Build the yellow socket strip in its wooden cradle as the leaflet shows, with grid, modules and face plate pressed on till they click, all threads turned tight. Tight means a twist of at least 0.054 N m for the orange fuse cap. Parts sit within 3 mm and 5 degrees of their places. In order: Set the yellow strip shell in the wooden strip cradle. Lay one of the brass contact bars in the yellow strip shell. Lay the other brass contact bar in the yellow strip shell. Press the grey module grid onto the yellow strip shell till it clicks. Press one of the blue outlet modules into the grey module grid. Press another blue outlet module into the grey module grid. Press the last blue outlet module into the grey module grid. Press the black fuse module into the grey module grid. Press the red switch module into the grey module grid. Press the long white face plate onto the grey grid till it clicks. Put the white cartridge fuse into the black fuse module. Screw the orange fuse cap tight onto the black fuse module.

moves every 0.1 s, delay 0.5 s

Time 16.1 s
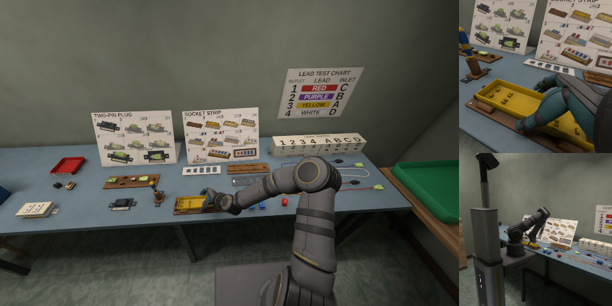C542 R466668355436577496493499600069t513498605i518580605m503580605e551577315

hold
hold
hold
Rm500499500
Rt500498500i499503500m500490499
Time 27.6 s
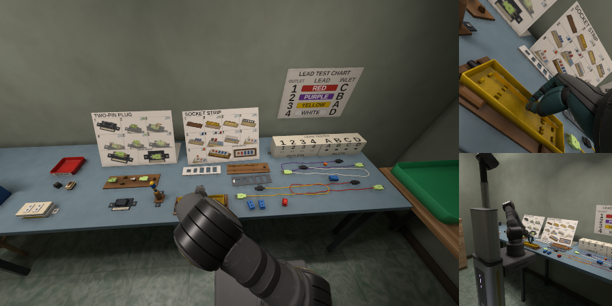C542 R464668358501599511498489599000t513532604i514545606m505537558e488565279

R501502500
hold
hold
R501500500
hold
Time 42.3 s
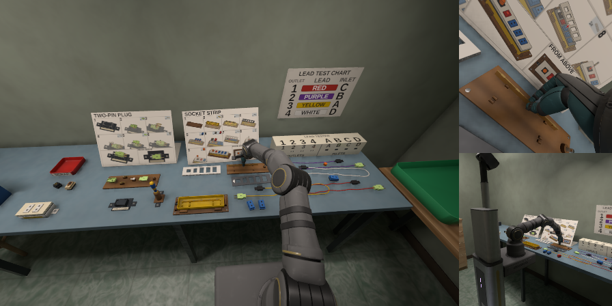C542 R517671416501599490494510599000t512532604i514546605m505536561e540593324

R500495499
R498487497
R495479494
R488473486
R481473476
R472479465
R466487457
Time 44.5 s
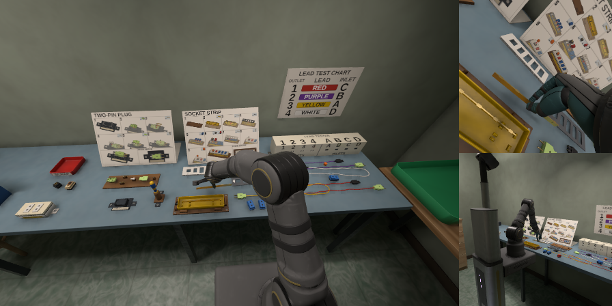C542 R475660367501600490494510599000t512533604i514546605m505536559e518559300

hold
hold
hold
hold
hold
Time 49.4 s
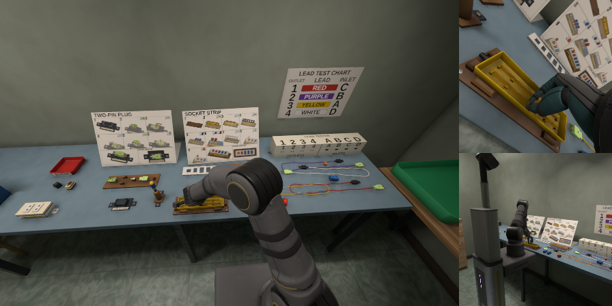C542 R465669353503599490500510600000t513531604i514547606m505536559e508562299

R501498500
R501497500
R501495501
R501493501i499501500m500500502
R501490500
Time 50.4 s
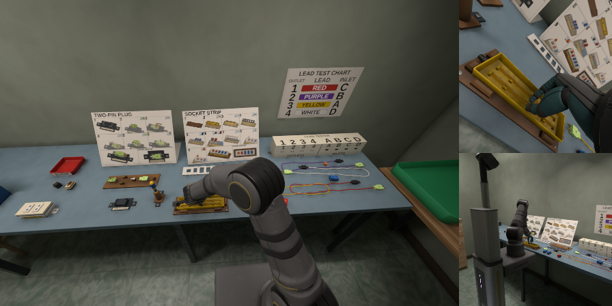C542 R465667353503599490500510600000t512530604i513548605m505536560e509561299

hold
hold
R501501501500499501500
R501504501500498501500
R502508501500496502500
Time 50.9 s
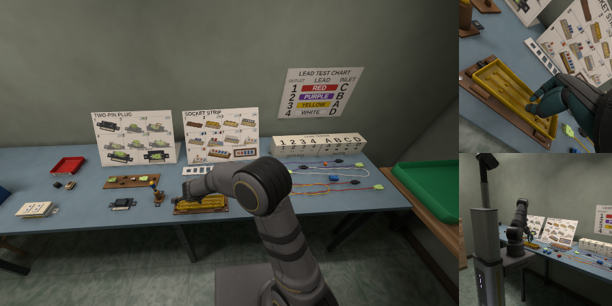C542 R465662353503599490500510600001t512530604i513549605m505536562e511559297

R502511501500495503500e496502501
R502512500
R501511500
R501509500500499501500
R501508500
R501506500
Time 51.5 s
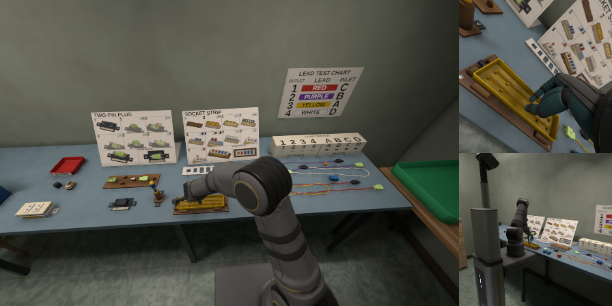C542 R465665354501600490495510599001t512530604i513549605m505536562e511559297

R501505500
hold
hold
hold
Rt500502500i500498500
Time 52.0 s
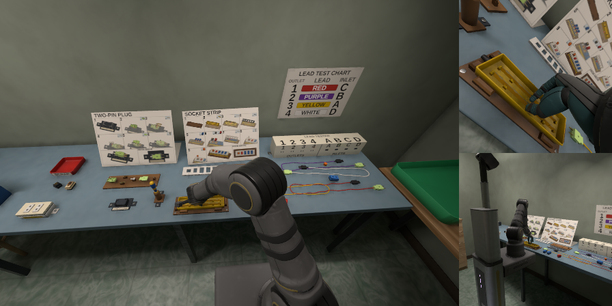C542 R465669353500600490494510599001t512530604i513549605m505536562e509561298

Rt500504500i500496500
hold
Rt500501501i500495500
Rt501502499i501497499
Rt501503499m500500498
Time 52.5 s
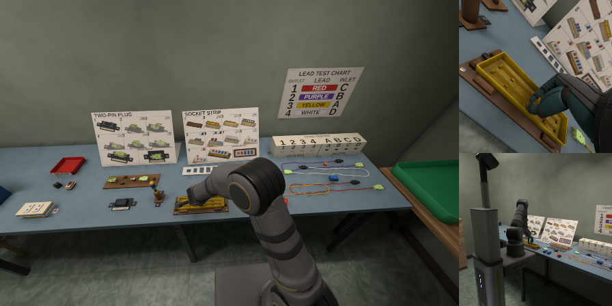C542 R465669353500600490494510599000t512530604i513548605m505536562e509561298

Rt501506498i501495498
Rm500500498
Ri500495499m500500498
hold
hold
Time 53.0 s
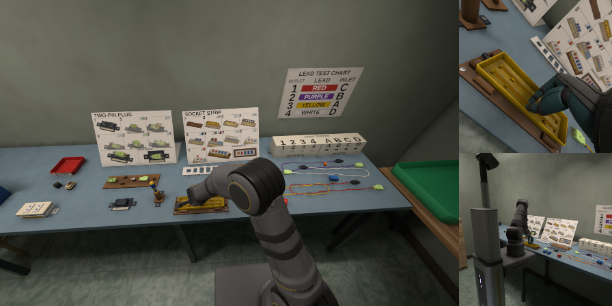C542 R465669353500600490494510599000t513531605i514545606m505536562e509561298

hold
Rt500504499i501496499
Rt500501500i500499500
Rt500499500i500501500
Rt500499500i500501500
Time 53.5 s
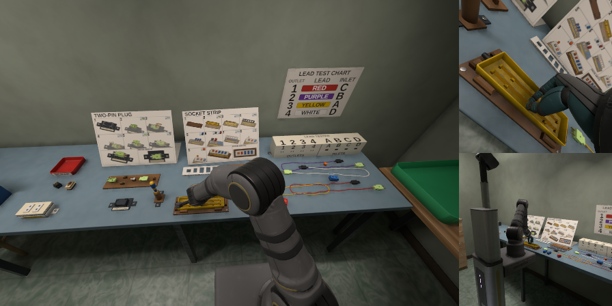C542 R465669353500600490494510599000t513532605i514545606m505536559e509561298

Rt500498500i500502500
Rt500498500i499504500
Ri499505500
Ri499505500
Ri499505499
Rt500499499
Ri500502499
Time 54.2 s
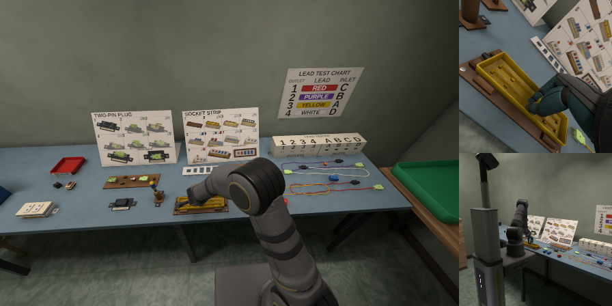C542 R465669353500600490494510599000t513530605i514545606m505536559e509561298

Rt501498500
Rt500497500i500501501
R501499500t500497501
hold
R501498499t500497501
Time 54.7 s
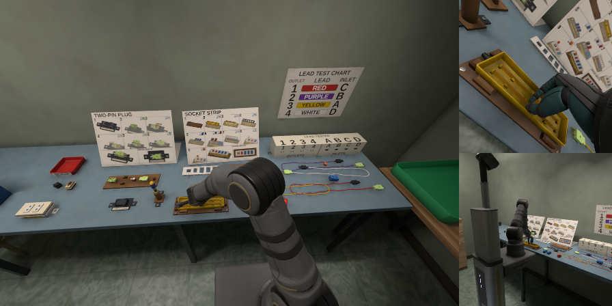C542 R465669353500600490494510599000t513530604i513548605m505536559e509561298

R501497499t500497501
R501495500
R501493500t500496501
R501490500
R500488500
R500485500t500498501
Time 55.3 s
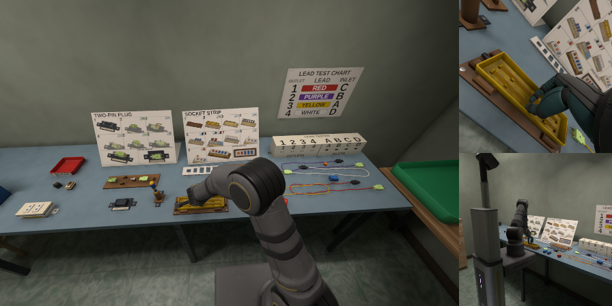C542 R465669353500600490494510599000t513530604i513549606m505536559e509561298

R500485500t500502500i500501500m500500501
R501489500t500504500i500500499m500500502
hold
Rm500500502
Rm500500502
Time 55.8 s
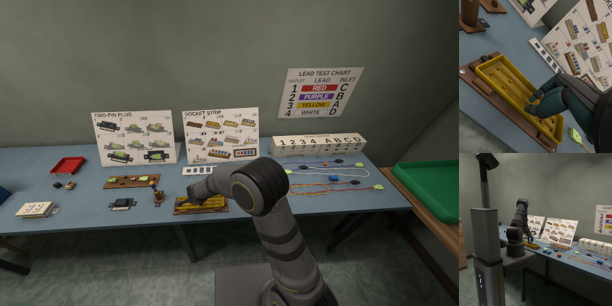C542 R465666353500600490494510599003t513527605i513549606m505536559e511559297

hold
hold
R501503501
R500506501
R500510500
R500512500
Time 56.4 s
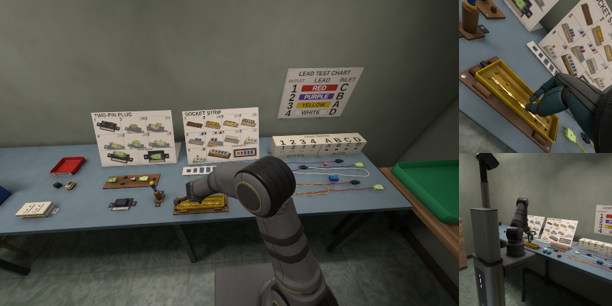C542 R465662353500600491494510599000t513530605i514549605m506536562e512558296

R500512500
R500511501
R500509501
R501507500
hold
R501502500
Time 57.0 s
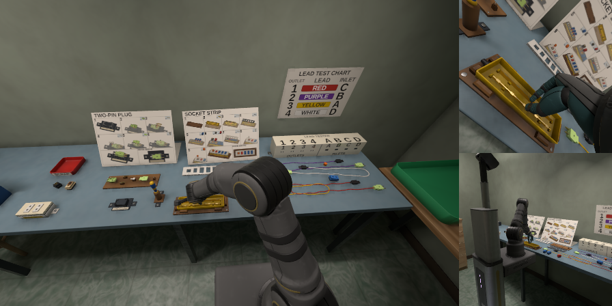C542 R465666353501600490494510599000t513530605i514549605m506536562e511560297

hold
hold
hold
Rt500506500i500497501
hold
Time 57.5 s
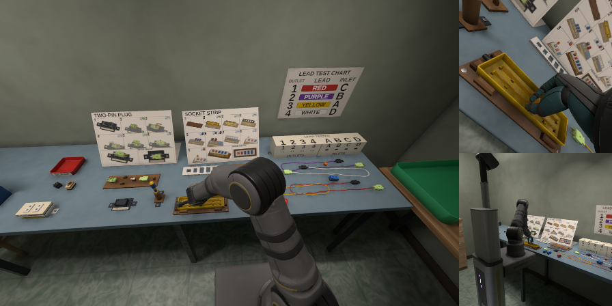C542 R465669353500600490494510599000t513531605i514549605m506536562e509561298

Ri501496500
Rt500503499i501496499
Rt500505498i501495498m500500499
Rm500500498
Rm500500497
hold
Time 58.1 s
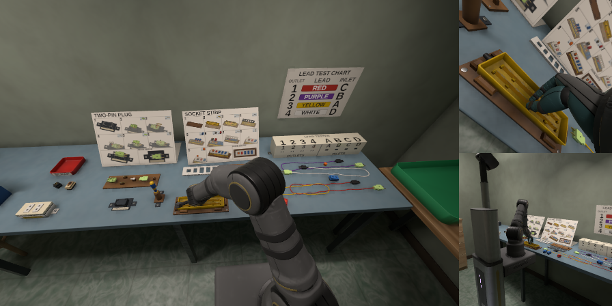C542 R464669353500600490494510599000t513534605i513547606m505536562e509561298

hold
Rt500502499i500498499
Rt500499500i500499500m500500501
Ri500501500
Rt500498500i500502500
Rt500498500i500503500
Ri500502500
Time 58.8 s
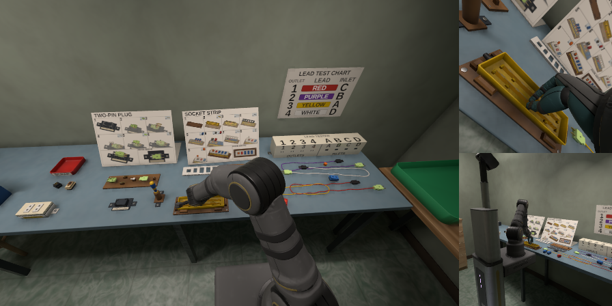C542 R464669353500600490494510599000t513534605i514547606m506536559e509561298

Rt500498500i500501500m500500501
Ri500499500
Rt500498500
R501499501t500498500
R501498501t500498500
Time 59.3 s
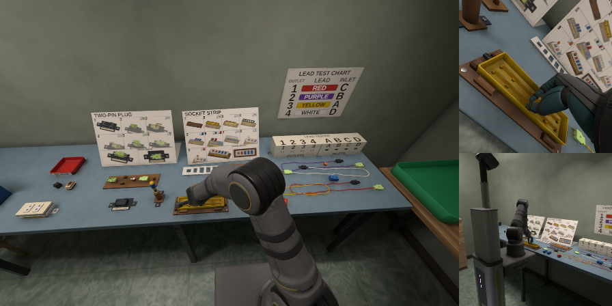C542 R464669353500600490494510599000t513531605i514550606m506536560e509561298

R501497501
R501496500
R501495500t500501500
R501492500m500500501
R500489500
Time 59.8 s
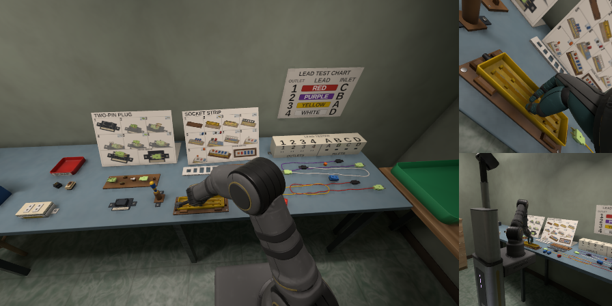C542 R465669353500600490494510599000t513530605i514548606m506536561e509561298

R500487500
R501485500
R501487500
R501491500
hold
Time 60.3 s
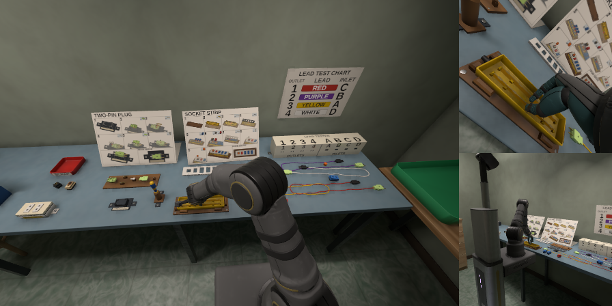C542 R465666353500600491494510599000t513530605i514549606m506536562e510560298

hold
hold
R501501502502500500500
R501502504506500500500
R501505505510500500500
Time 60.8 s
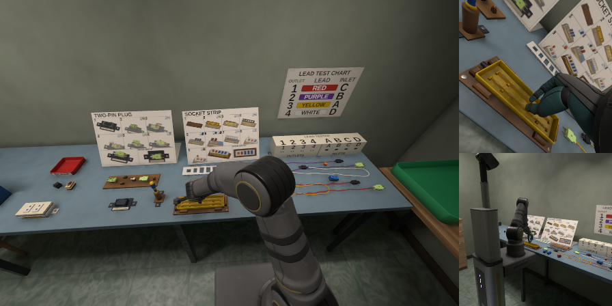C542 R464662353500600491494509599000t513530605i514549606m506536562e512558296

R500506506514500501500
R500507507516500501500
R500507507516500502500
R500507506513500501500
R500508504509499501500e488507500
R500508502
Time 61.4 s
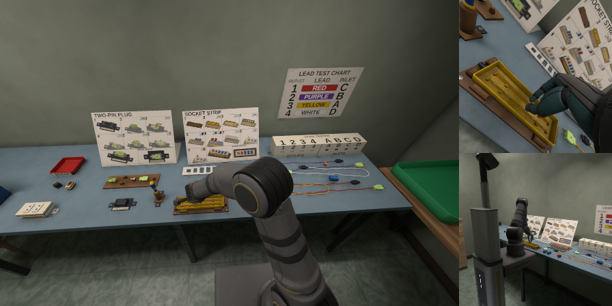C542 R465664355501600500494501600000t513530605i514549606m506536562e509559295

R501508501
R501508500
R501506501
hold
hold
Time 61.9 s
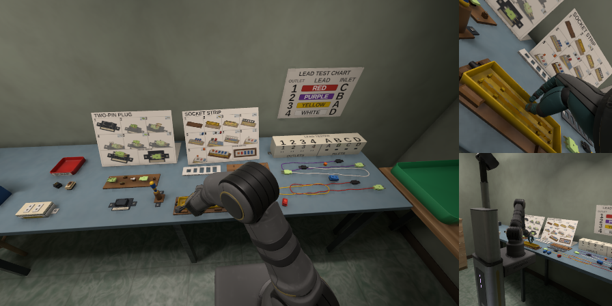C542 R464666358499599516494484599000t513530605i514549606m506536562e504561294

hold
Rt500503500i500497500
Rt500506500i500495500
R500500500i500495500
Rt500502499i500497499
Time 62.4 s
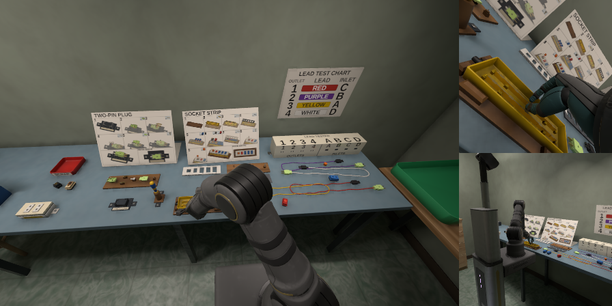C542 R464669358499599517493483598000t513530605i514548606m506536562e503563295

Rt501503498i501495498m500500499
R501500500m500500498
Ri501496499
Rt500504499m500500498
hold
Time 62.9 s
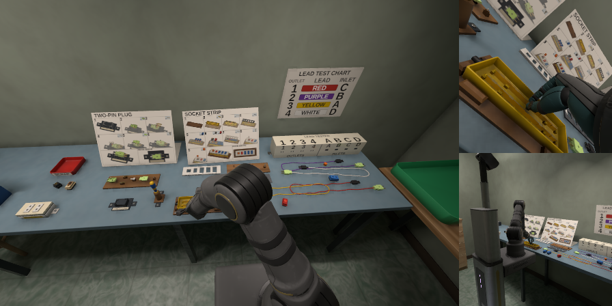C542 R464669358499599517493483598000t513533605i513546606m506536562e503563295

hold
hold
Rt500502499i500498499
Rt500500499i500499500
Rt500499500i500501500
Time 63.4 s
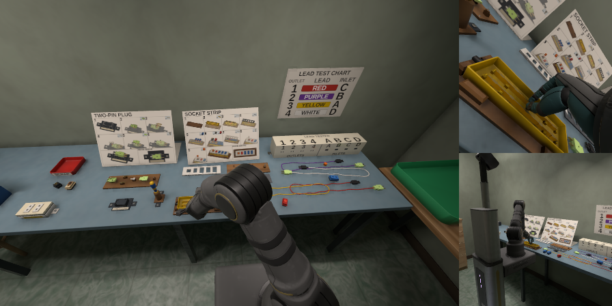C542 R464669358499599517493483598000t513532605i514545606m506536559e503563295

Rt500498500i500502500
Rt500498500i500502499
Ri500503500
Rt500499500i500504500
Rt500499500i499505499
Ri499506498
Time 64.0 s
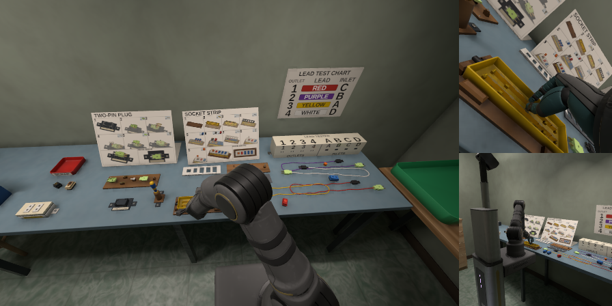C542 R464669358499599517493483598000t513531604i514545606m506536559e503563295

Ri499503499
Ri500502500
Rt500498501i500502502
hold
hold
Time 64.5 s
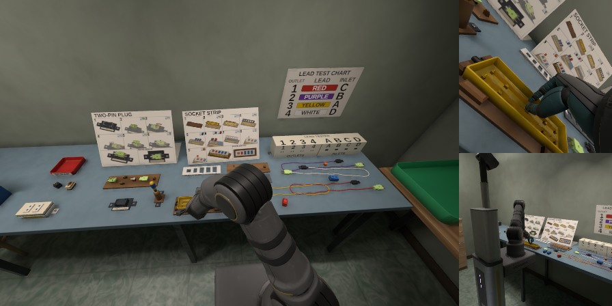C542 R464669358499599517493483598000t513530604i514547604m506536559e503563295

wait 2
R501499500
R501498500t500498500
R501496500
R501494500
R501492500
R501489500t501500500i500499500
R500487500t500502500i500500499m500500501
R500485500m500500502
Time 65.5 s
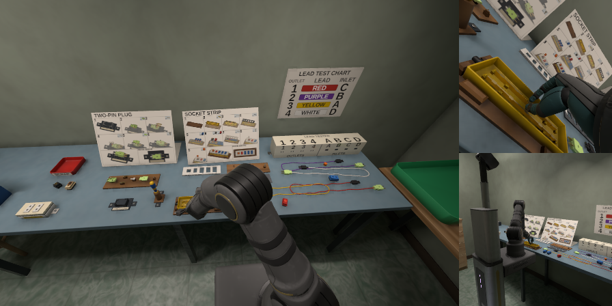C542 R464669358499599517493483598001t513529605i514549606m506536559e503562295

R500486500m500500503
Rt500501500i499500500
hold
hold
hold
